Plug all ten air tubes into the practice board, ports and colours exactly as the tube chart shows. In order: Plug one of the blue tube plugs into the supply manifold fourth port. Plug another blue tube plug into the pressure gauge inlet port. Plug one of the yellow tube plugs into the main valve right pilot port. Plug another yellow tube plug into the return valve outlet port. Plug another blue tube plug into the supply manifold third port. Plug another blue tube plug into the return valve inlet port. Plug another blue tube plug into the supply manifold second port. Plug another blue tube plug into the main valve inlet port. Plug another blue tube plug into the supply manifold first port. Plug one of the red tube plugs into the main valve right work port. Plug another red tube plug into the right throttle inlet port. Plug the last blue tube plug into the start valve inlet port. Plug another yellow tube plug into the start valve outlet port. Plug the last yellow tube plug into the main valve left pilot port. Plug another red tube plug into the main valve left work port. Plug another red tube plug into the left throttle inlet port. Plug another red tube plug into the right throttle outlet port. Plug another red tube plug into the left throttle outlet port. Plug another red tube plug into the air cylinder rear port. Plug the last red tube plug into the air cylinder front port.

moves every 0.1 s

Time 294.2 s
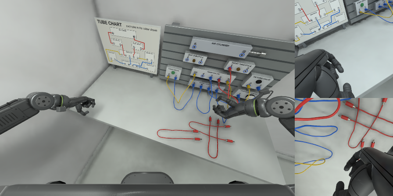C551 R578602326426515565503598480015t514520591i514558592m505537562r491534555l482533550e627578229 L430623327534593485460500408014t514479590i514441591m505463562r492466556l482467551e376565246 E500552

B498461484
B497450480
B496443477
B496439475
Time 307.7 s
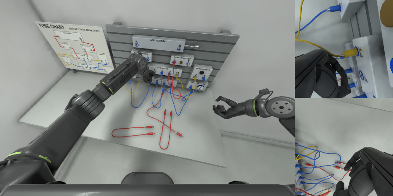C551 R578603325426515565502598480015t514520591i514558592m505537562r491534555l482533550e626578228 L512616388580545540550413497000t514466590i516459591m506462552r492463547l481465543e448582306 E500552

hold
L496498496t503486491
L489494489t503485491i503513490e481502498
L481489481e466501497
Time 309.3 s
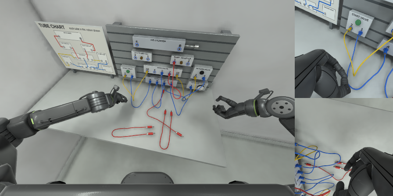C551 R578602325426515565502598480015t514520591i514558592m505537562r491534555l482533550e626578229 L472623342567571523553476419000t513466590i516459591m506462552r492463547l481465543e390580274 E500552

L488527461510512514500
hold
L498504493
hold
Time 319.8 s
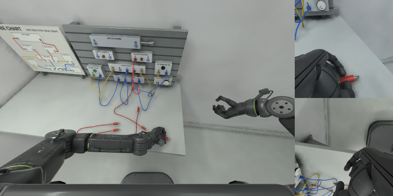C551 R578602326426515565502598480015t514520591i514558592m505537562r491534555l482533550e626578229 L527652302563577486491490401009t516477591i516448592m506462553r491464547l482465543e422607280 E500552

Lt498503500i498493500m500502506r500501505l500501504
Lm500501506l500501504
Lm499500505r500500502l501502507
Lr500500502
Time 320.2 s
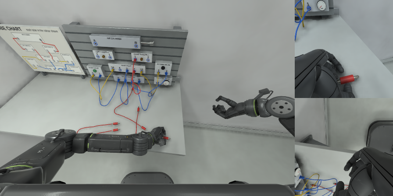C551 R578602326426515565502598480015t514520591i514558592m505537562r491534555l482533550e626578229 L527651302563577487491490401015t514480591i514441592m506464560r491466552l482467548e422607280 E500552

Ll500501505
Lr500500502l500500504
L499499500r500500502
L499491500
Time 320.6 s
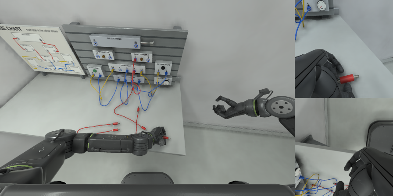C551 R578602326426515565502598480015t514520591i514558592m505537562r491534555l482533550e626578229 L527651302562577487491490401015t514480591i514441592m505464562r491466555l483468553e422607280 E500552

L499481500l500499501
L496467501500498500500l500499499e496488511
L489457504500496502500l500499498
L473453514500491505500m500500501l500499498
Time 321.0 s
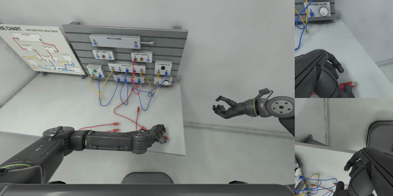C551 R578603326426515565502598480015t514520591i514558592m505537562r491534555l482533550e626578229 L526643303562577488493490401015t514480591i514441592m505464562r491466555l482467553e420604283 E500552

L456454524500488508500l500500498
L441460533500485509500e464467507
L433468537500485508500e458464501
L429477539501485507500e454464493
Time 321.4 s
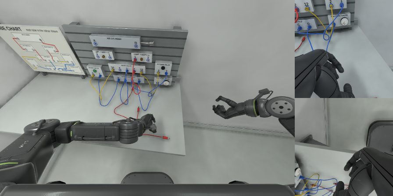C551 R578603326426515565502598480015t514520591i514558592m505537562r491534555l482533550e626578229 L510630312557582496509490401015t514480591i514441592m505464563r491466555l482467551e410595285 E500552

L427483541501485506500e454465486
L425489542501485506500e456467481
L424494542502485505500e460468478
L425500542502484505500
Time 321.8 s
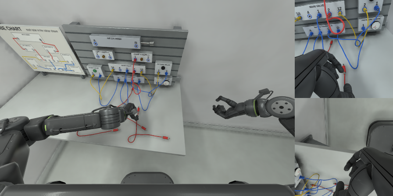C551 R578603326426515565502598480015t514520591i514558592m505537562r491534555l482533550e626578229 L486626326551586506525492404015t514480591i514441592m505464563r491466555l482467551e396584280 E500552

L426505542503483504500
L427512541503482503500
L429520539504480503500
L436533535504478502500
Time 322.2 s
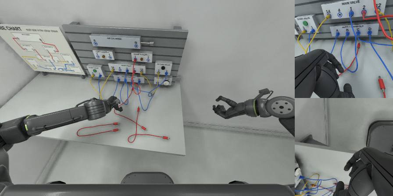C551 R578602326426515565502598480015t514520591i514558592m505537562r491534555l482533550e626578229 L462629340546587518544496410015t514480591i514441592m505464563r491466555l482467551e388578272 E500552

L447544529505477502500e503514494
L465537518504482501500
L482523509
L493509502
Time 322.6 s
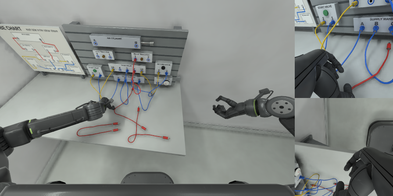C551 R578602326426515565502598480015t514520591i514558592m505537562r491534555l482533550e627578228 L448640348540587530561499421015t514480591i514441592m505464563r491466555l482467551e388581270 E500552

hold
hold
hold
L508506505500500501500t500499499i500501499l500500499
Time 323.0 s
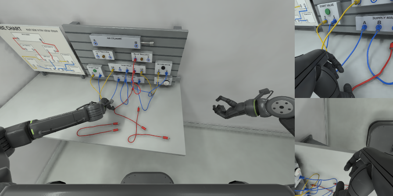C551 R578602326426515565502598480015t514520591i514558592m505537562r491534555l482533550e626578229 L448641348539587531562500422015t514480591i514441592m505464563r491466555l482467551e389582270 E500552

L515513511t500495498i500505498m500500499r500500499
L519521513t500498500i500502500m501500500r500501500
L517525512t500497499i500503499m500500499
L512524507t501492497i501508497m500500498r500500498l501500498
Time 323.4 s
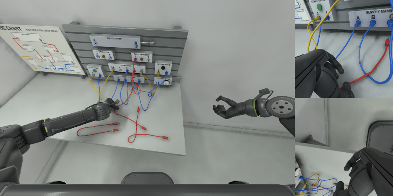C551 R578602326426515565502598480015t514520591i514558592m505537562r491534555l482533550e626578228 L453648352539587531562500421009t514476590i515445591m505464562r491467555l482467550e394587274 E500552

L506520503t500501500i500501500m500499500r500499500l501500500
L503512500t501497499i501504499m500500499r500499499l500500499
Lt500504502i499496502m500500502r500500502l500500501
Lr500500501
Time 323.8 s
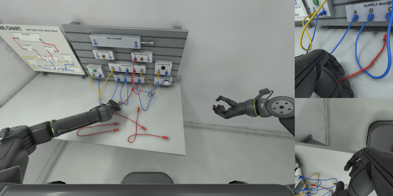C551 R578602325426515565502598480015t514520591i514558592m505537562r491534555l482533550e626578229 L454652353538587531562500422007t515475589i515447591m505464562r492466555l482467549e397590275 E500552

hold
L499500500
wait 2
Lt500495500i500505500
hold
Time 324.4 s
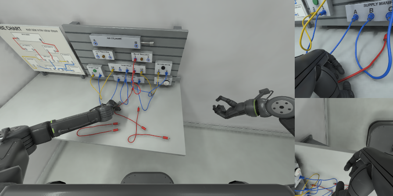C551 R578602326426515565502598480015t514520591i514558592m505537562r491534555l482533550e626578229 L454652353538587531562500422007t514475590i515447592m505464563r492466555l482467550e397590275 E500552

Li501505500
Li501505500
Lt500499500i501505500
Lt500499500i500505500
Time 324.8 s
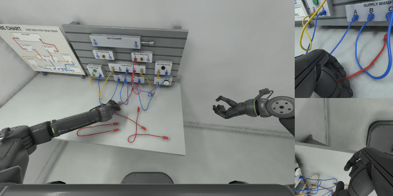C551 R578602326426515565502598480015t514520591i514558592m505537562r491534555l482533550e626578229 L454652353538587531562500422001t514471590i516453592m505464563r492466555l482467550e397590275 E500552

Lt500497500i500505500
Lt500496500i500504500
Lt500496500i501505499
Lt500495500i501505498
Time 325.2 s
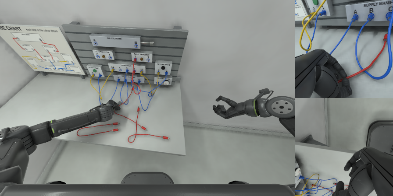C551 R578602326426515565502598480015t514520591i514558592m505537562r491534555l482533550e626578229 L454652353538587531562500422000t514469591i516456593m505464563r492466555l482467550e397590275 E500552

Li501505498
Lt500497498i500504498
Lt501493496i502508495m500500498r500500498l500500499
Lt502489493i503511492m500500497l500500498
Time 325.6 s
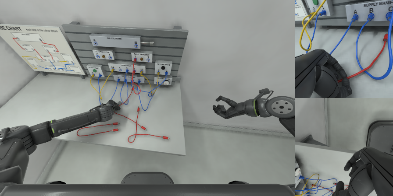C551 R578602326426515565502598480015t514520591i514558592m505537562r491534555l482533550e626578229 L454652353538587531562500422000t514469591i516457593m505464561r492466554l482467549e397590275 E500552

L500497499t502488493i503512492r500500497l501500498
L500493498m500500497l501500498
L500492498r500500498l501500498
Lm500500497r500500498l500500498
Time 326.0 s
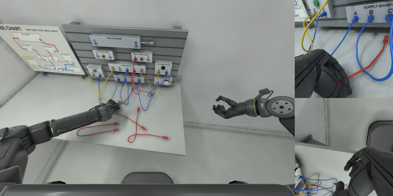C551 R578602326426515565502598480015t514520591i514558592m505537562r491534555l482533550e626578229 L454651353538587531562500422000t515469591i516457592m505464558r492466552l483467547e396589275 E500552

Lr500500498l500500498
Lm500500497r500500498l500500498
Lr500500498
Lm500500498r500499498l500499498
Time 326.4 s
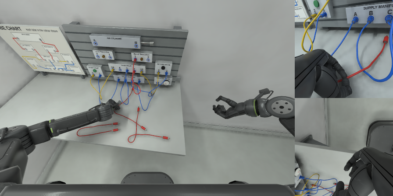C551 R578602326426515565502598480015t514520591i514558592m505537562r491534555l482533550e626578229 L455650353538587531562500422000t515469591i516457592m505463555r492466549l482467544e396589275 E500552

Lm500499498
L497496498r500499499
L493487495500502500500r500499499l500499499
L489478491500503500500e484482494
L486472489500504500500m500500499
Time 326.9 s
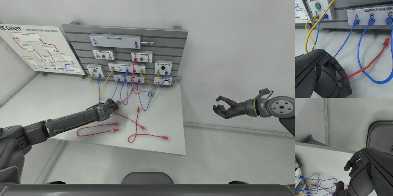C551 R578602325426515565502598480015t514520591i514558592m505537562r491534555l482533550e626578228 L453647352539587530561500421000t515469591i516457592m505463553r492465547l482465543e394587274 E500552

L486470488500505500500r499499499
L486470489500505500500
L487469490500505500500
L487469490500505500500
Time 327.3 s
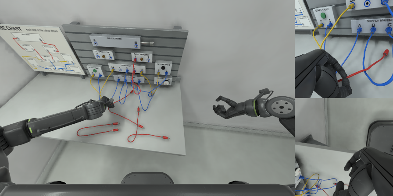C551 R578602326426515565502598480015t514520591i514558592m505537562r491534555l482533550e626578229 L449638348540587528557501418000t515469591i516457592m505463552r491464547l482465543e388580270 E500552

L487469489500504500500
L486470489500504500500
L485470488500503500500
L483470488
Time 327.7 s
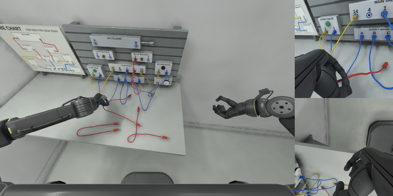C551 R578602326426515565502598480015t514520591i514558592m505537562r491534555l482533550e627578229 L444628345541587527553501415000t515469591i516457592m505463552r491464547l482465543e382573265 E500552

L485474489
L489483493500501500500
hold
hold
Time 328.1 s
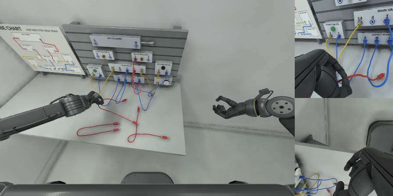C551 R578602326426515565502598480015t514520591i514558592m505537562r491534555l482533550e627578229 L441621343541587526552501415000t515469591i516457592m505463552r491464547l482465543e379568261 E500552

hold
L500499499
hold
hold
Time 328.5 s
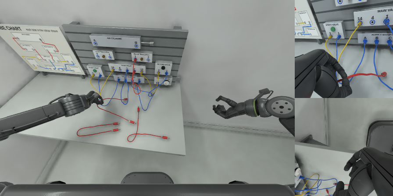C551 R578602326426515565502598480015t514520591i514558592m505537562r491534555l482533550e627578229 L441621342541587526552501415000t515469591i516457592m505463552r491464547l482465543e379568261 E500552

hold
hold
hold
L499488498500502500500
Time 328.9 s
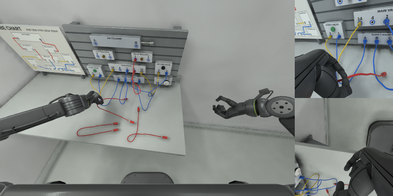C551 R578602326426515565502598480015t514520591i514558592m505537562r491534555l482533550e627578229 L441621342541587526552501415000t515469591i516457592m505463552r491464547l482465543e379568261 E500552

L498477496500504500500
L497468493500505500500
L496466490500506500500
L493468485500506500500
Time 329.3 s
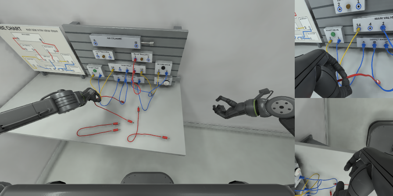C551 R578602326426515565502598480015t514520591i514558592m505537562r491534555l482533550e627578229 L440613341542587524548501412000t515469591i516457592m505463552r491464547l482465543e377564258 E500552

L490472481500506500500
L488478476500506499500
L488485472500506499500
L488494469500505500500
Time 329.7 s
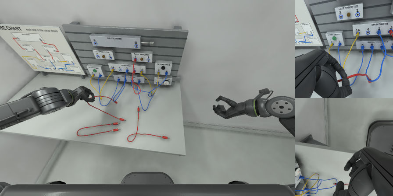C551 R578602326426515565502598480015t514520591i514558592m505537562r491534555l482533550e627578229 L437605334544587521542501409000t515469591i516457592m505463552r491464547l482465543e374557249 E500552

L488501469500503500500
L491503476
hold
hold
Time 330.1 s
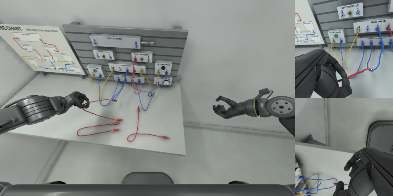C551 R578602326426515565502598480015t514520591i514558592m505537562r491534555l482533550e627578229 L434606326545587520540501408000t515469591i516457592m505463552r491464547l482465543e373552241 E500552

hold
L500500499
hold
hold
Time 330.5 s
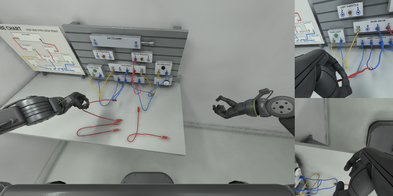C551 R578602326426515565502598480015t514520591i514558592m505537562r491534555l482533550e627578229 L434606326545587520540501408000t515469591i516457592m505463552r491464547l482465543e373552241 E500552

L502500506500501500500
L505500513500503500500
L508499519500504500500
L509497521500504500500
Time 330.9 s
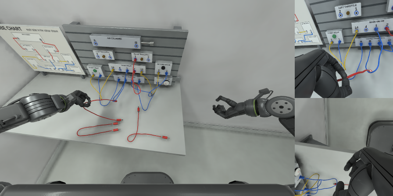C551 R578602326426515565502598480015t514520591i514558592m505537562r491534555l482533550e627578229 L435606329545587519538501407000t515469591i516457592m505463552r491464547l482465543e373554244 E500552

L509494521
L507493519501502500500
L505494513
hold
